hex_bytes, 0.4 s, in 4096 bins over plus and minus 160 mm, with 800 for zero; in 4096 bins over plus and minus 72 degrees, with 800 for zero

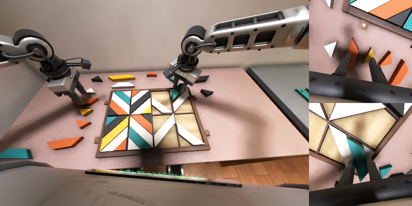R 112 348 329, 0 100 8, -76 -5 65, 30. L -304 340 269, 1 100 -1, 19 -1 -98, 45. Base. Head 4 55. Camera 414, 0 82 57, 100 0 0

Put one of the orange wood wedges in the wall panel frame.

800800800800800800D186DC721955800808879984800800800800800
